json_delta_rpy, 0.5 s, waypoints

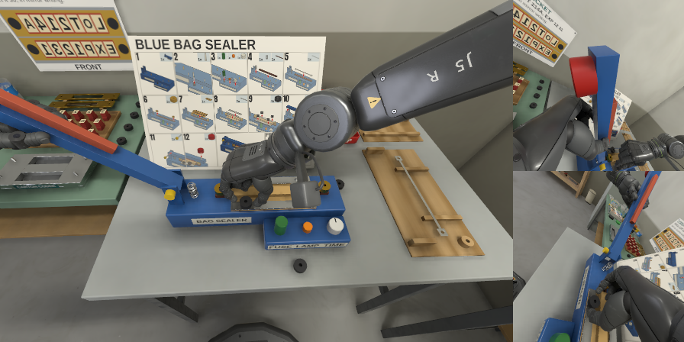R 394 -4 88, 0 1 -100, 27 96 1, 18, tips 15 24 124, 16 70 125, 7 43 74, -9 40 66, -21 39 59. L 433 269 243, -3 -99 -17, -100 3 0, 16, tips 15 -25 124, 15 -66 126, 6 -45 62, -10 -43 55, -22 -41 51. Base. Head -4 40. Camera 167 -4 446, 63 -6 -77, -7 -100 1

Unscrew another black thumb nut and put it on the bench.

{"right": {"position": {"x": -1.6, "y": 0.7, "z": -0.4}, "rotation": {"roll": -0.2, "pitch": -0.1, "yaw": 0.2}, "grip": 0.10, "thumb": {"thumb_x": 0.0, "thumb_y": 2.1, "thumb_z": 0.1}, "index": {"index_x": 0.0, "index_y": -9.9, "index_z": 0.2}, "middle": {"middle_x": 0.0, "middle_y": 0.1, "middle_z": 0.2}, "ring": {"ring_x": 0.0, "ring_y": -0.1, "ring_z": 0.0}, "little": {"little_x": 0.2, "little_y": 0.1, "little_z": -0.8}}, "left": {"position": {"x": -0.7, "y": 0.4, "z": 0.5}, "rotation": {"roll": 0.5, "pitch": 0.3, "yaw": -0.2}, "grip": 0.01, "thumb": {"thumb_x": 3.3, "thumb_y": -14.7, "thumb_z": -4.0}, "index": {"index_x": 2.1, "index_y": 15.5, "index_z": -4.3}, "middle": {"middle_x": 0.0, "middle_y": -0.1, "middle_z": 0.0}, "ring": {"ring_x": -0.1, "ring_y": -0.2, "ring_z": -0.3}, "little": {"little_x": 0.7, "little_y": 1.0, "little_z": 0.8}}, "base": {"forward": 0.4, "left": 0.1, "turn_left": 0.0}, "head": {"pan": 0.3, "tilt": -0.1}}
